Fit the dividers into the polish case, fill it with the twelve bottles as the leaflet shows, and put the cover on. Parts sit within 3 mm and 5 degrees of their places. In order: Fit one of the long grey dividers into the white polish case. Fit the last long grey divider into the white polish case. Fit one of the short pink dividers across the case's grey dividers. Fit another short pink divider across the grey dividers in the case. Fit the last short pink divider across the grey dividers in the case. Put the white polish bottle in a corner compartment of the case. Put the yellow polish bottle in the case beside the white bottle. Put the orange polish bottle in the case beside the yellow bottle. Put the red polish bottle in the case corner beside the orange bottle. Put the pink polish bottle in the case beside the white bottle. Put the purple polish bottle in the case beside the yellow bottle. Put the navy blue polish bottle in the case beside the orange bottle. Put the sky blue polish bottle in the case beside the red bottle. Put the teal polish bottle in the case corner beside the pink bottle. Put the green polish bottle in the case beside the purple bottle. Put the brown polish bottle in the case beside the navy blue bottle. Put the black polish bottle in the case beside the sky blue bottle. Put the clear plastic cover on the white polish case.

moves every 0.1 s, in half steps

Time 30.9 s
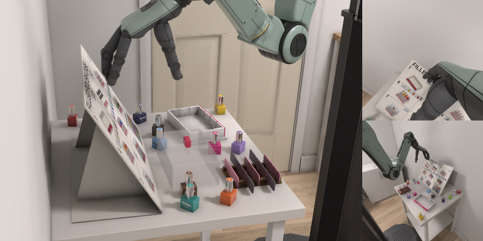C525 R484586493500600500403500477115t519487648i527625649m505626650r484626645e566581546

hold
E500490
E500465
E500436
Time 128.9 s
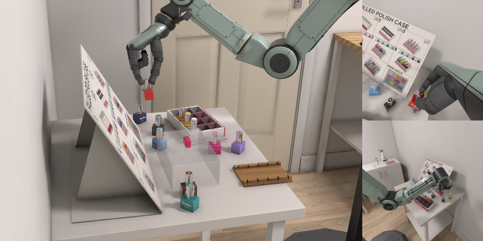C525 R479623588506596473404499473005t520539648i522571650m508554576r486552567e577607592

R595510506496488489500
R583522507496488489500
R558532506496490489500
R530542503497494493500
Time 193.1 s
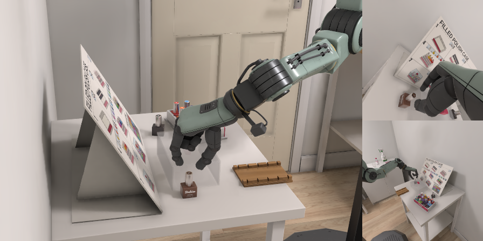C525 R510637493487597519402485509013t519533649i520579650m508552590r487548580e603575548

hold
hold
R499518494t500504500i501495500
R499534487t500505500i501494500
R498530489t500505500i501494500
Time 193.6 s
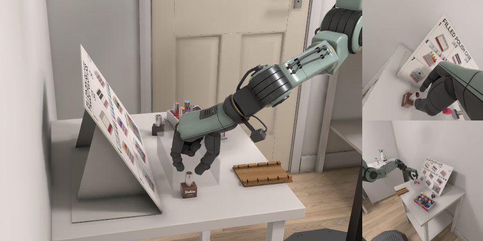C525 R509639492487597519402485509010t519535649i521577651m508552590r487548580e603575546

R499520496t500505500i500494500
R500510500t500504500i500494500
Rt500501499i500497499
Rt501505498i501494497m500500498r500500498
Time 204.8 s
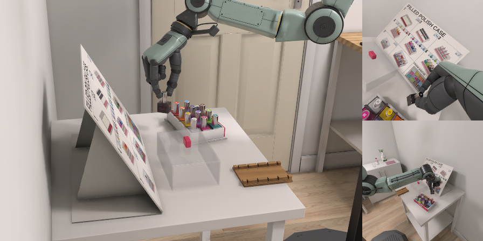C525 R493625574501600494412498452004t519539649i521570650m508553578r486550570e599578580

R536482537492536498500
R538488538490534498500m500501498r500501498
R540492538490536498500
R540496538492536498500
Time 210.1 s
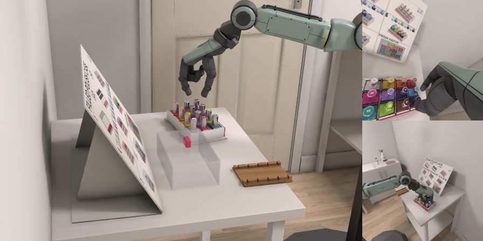C525 R516631590500600499403501525014t520533649i520580650m508553589r487548579e631582575

R490466413500480500500
R488482405500480500500
R487490400500480500500
R487496398500480500500
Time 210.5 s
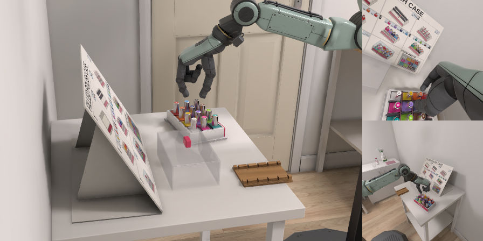C525 R514626570500600500401500510013t519534649i520580650m508553589r487548579e629582575

R487498398498480500500
R489500401498480500500
R489502401498480500500
R487500398498480500500
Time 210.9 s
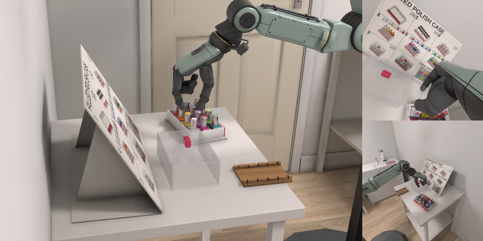C525 R511626547500600500400500495013t519534649i520580650m508553589r487548579e623582574

R489502401498480500500
R489502409498482501500
R490502420500484502500
R494508439500486500500
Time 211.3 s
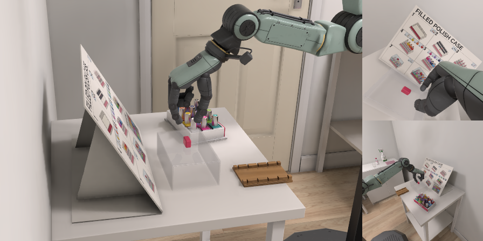C525 R509626527500600501402500481013t519534649i520580650m508553589r487548579e616581570

R495518462498490500500
R496520481
hold
R500502500
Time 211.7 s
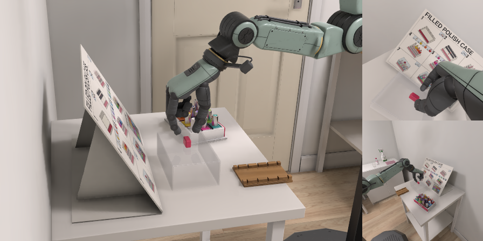C525 R508629522500600500403500477013t519534649i520580650m508553589r487548579e614581569

hold
hold
R500500500500498500500
hold
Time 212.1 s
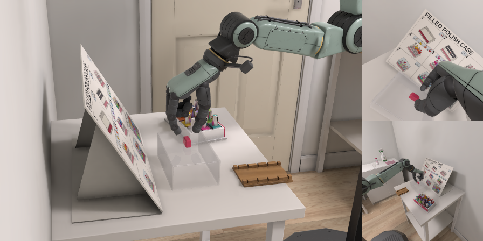C525 R508629522500600500403500476013t519534649i520580650m508553589r487548579e614581569

hold
R501520496t500502500
R502536490t500506500i500496501
R502534492
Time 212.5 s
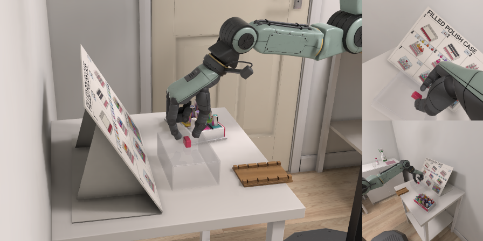C525 R508634521500600500403500476011t519536649i520579650m508553589r487548579e614581569

R500522498t500505500i500495500
Rt500505500i501494500
Rt500505500i501493500
Rt500500499i501493500
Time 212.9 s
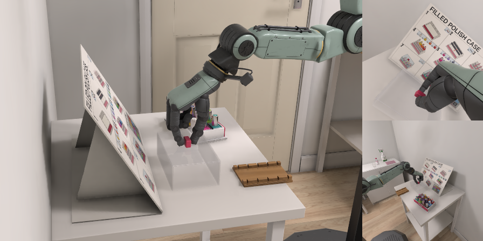C525 R508636520500600500403500476002t520541649i521572651m508553590r487548579e614581569

Rt500502499i501497499
Rt500506498i501494498m500500499r500500499
Rt501511497i501492497m500499496r500500496
hold
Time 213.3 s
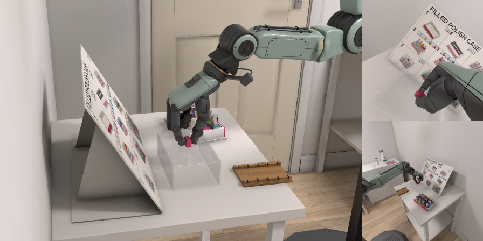C525 R508636520500600500403500476001t520541649i522570651m508552588r487548578e614581569

Rm500500496r500500496
Rm500500496r500500497
R500496498m500500496r500500497
R500476498m500500496r500501497
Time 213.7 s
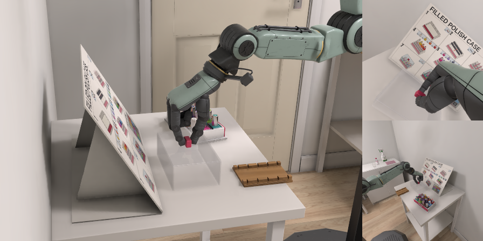C525 R508636520500600500403500476000t520542649i521570650m508552583r487548573e614581569

R500452502
R502428517500498500500m500500496r500501497
R506416534500496500500
R513426559500494500500t501509498m500501497r500501497
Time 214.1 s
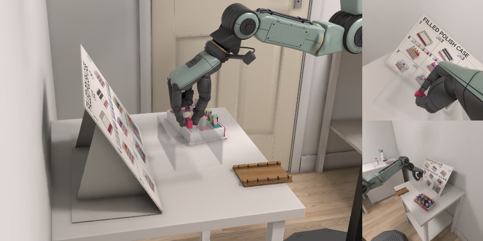C525 R509622524500600500403500475000t520542649i521570650m508552578r487550570e615581570

R519444583500494500500
R522462598500494500500
R523474604500494500500m500501499r500501499
R525484604500494500500
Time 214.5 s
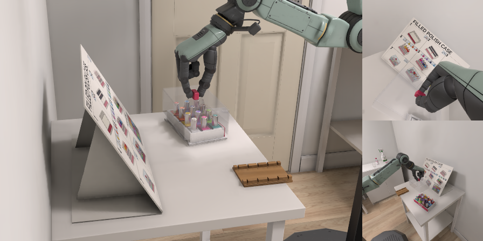C525 R513613544499600499405499470001t520542649i521571650m508554577r486551567e622582574

R523490604500494500500
R523494604502496499500
R523498602502496499500
R521502593500494500500
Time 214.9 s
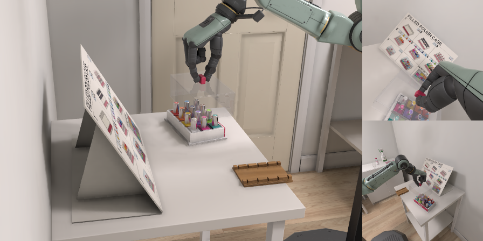C525 R519611567499600499406498466001t520542649i521571650m508554576r486551567e627582575

R518506580500494500500
R512520554
R506530528
R502522509
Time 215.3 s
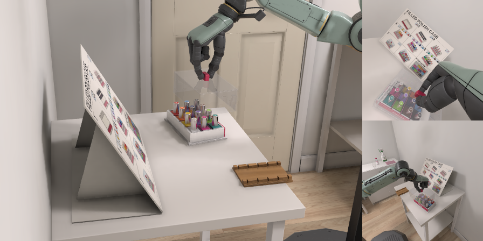C525 R521615580498600499407498464001t519542649i521571650m508554576r486551567e629582575

hold
R500500500
hold
hold
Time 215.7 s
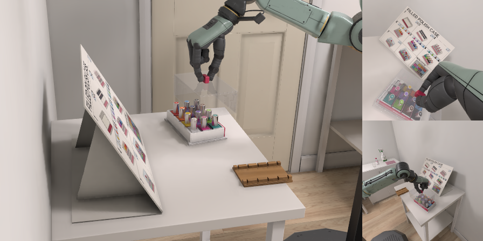C525 R521616580499600499407498464001t519542649i521571650m508554576r486551567e629582575

hold
R485502492
R470508487
R470524489
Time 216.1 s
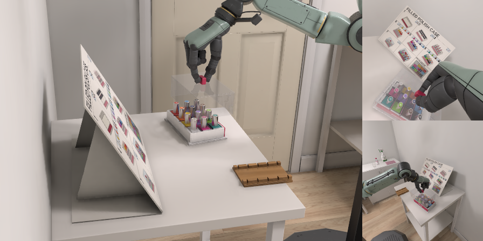C525 R518617578499600499407498464001t520542649i521571650m508554576r486551567e626582576

R479540493499498498500
R489538495
R499528498
R502514500
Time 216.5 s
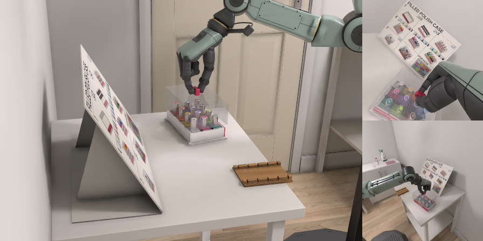C525 R515625577500600499407500463001t520542649i521571650m508554576r486551567e624582576

R502504500
hold
hold
hold
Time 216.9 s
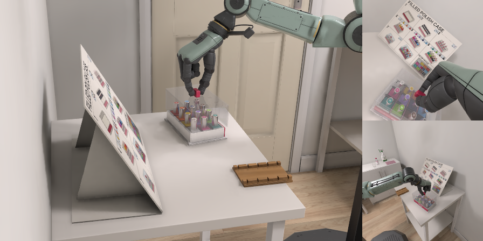C525 R515626577500600499407499463001t519542649i521571650m508554576r486551567e625582576

R500502500
R500506500
R500510500
R500510500
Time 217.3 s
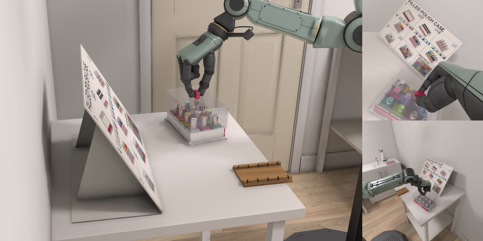C525 R515628577500600499407499463001t520542649i521571650m508554576r486551567e625582576

R502510500
R502510500
R500510500
R500508500
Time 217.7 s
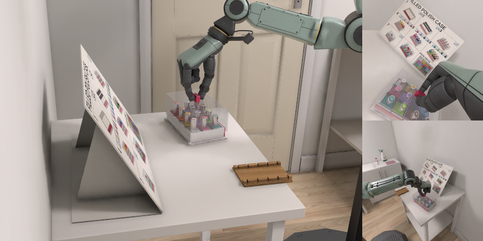C525 R515630577500600499407499463001t519542649i521571650m508554576r486551567e625582576

R500508498
R500510498
R500510500
R500508500
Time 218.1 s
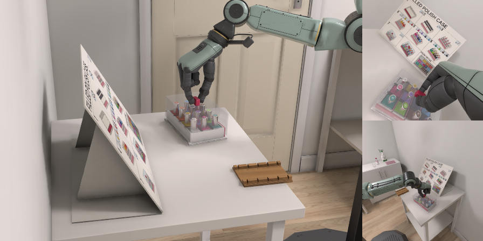C525 R515633577500600499407499463001t520542649i521571650m508554576r486551567e625582576

R500508500
R500508500
hold
hold
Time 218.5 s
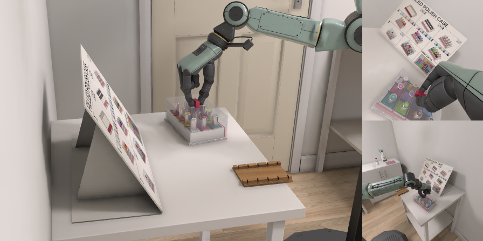C525 R515634577500600499407499463002t519542649i521571651m508554576r486551567e625582576

R500502500t501506499i501494499
Rt500501500i500499500
Rt500499500i500501500
hold
Rt500499500i500501500
Rt500499500i500501500
Rt500496500i499504500
Rt500492499i499508499m500498504r500498505
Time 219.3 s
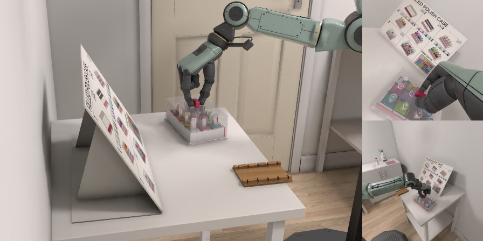C525 R515634577500600499407499463006t519539649i521573650m508554576r486551567e625582576

Rt500488499i498513499m500499504r500499506
R500502500t500487499i498513499m500499509r500499508
Ri499509499m500500506r500499507
Ri499507499m499500508r500499506
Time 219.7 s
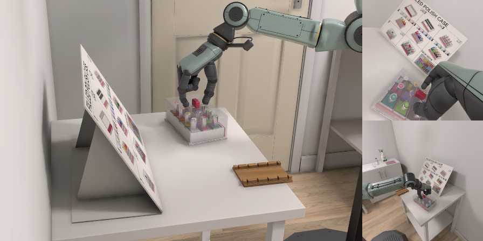C525 R515635577500600499407499463025t519526648i519588649m508553585r487549577e625582576

Rt500506500i500497500r500499503
Rt501512500i501491500m500500499r500500498
Rt501512499i501489500m500500496r500500496
hold
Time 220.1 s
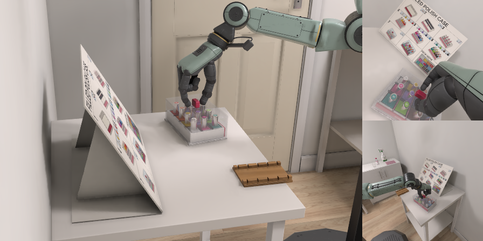C525 R515635577500600499407499463011t520536647i520580649m508552585r487549576e625582576

Rm500500496r500500497
Rt499493502i499503501m500499504r500500504
R500492500t499492502i499504501
R500470500m500499504
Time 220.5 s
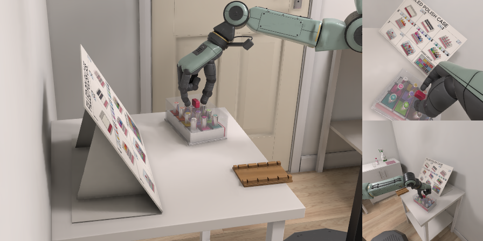C525 R515633577500600499407499463017t519531649i520583650m508551588r487549579e625582576

R501446504m500501502
R505424514502500500500r500500501
R510412529
R515416551m500501501
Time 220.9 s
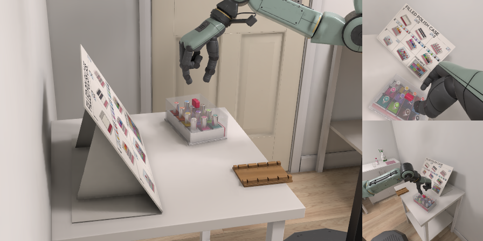C525 R517616582499600500407499463019t519530649i520583650m508552589r487549580e624582576

R521426567500500498500
R523442575
R522456573
R520468562
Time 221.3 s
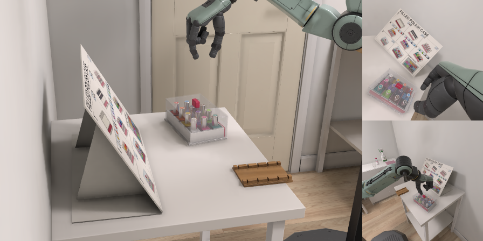C525 R522604597499600499407499463019t519530649i520583650m508552589r487549580e620581579

R516480547
R507490524
hold
R500500500
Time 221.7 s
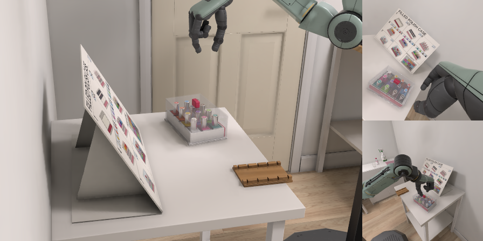C525 R523602602500600499407499463019t519530649i520583650m508552589r487549580e618581581

hold
hold
hold
hold
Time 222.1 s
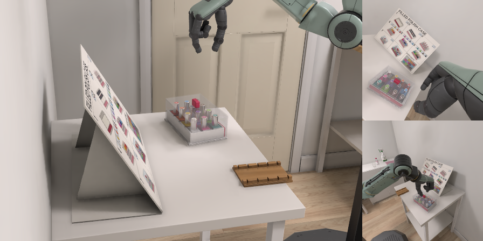C525 R523602602500600500407500463019t519530649i520583650m508552589r487549580e618581581

hold
hold
hold
hold
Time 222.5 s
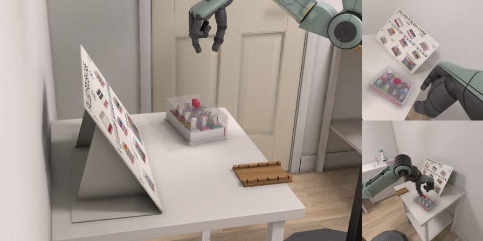C525 R523602602500600500407500463019t519530649i520583650m508552589r487549580e618581581

done
